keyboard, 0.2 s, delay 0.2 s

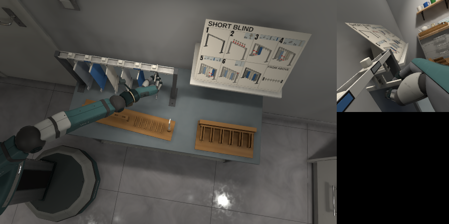R -48 1032 471, 29 35 89, 96 -6 -29, 0, tips 15 43 123, 21 51 125, 4 52 125. Base. Camera 1316, 1 96 27, 100 -1 0

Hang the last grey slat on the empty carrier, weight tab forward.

> f4
